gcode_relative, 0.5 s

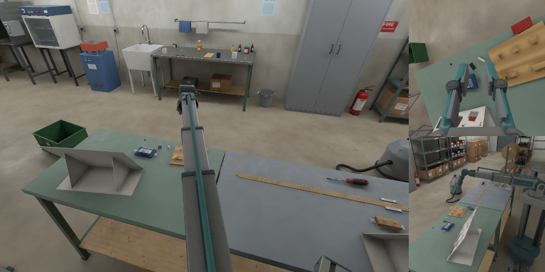R 691 -649 1145, 45 -35 -82, -88 -3 -47, 25. Base. Camera 6 99 1716, 47 -66 -58, -81 -58 0

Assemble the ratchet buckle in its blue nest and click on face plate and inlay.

G91 G1 X128.7 Y18.9 Z-49.2 A-9.1 B8.9 C20.6 S25.2
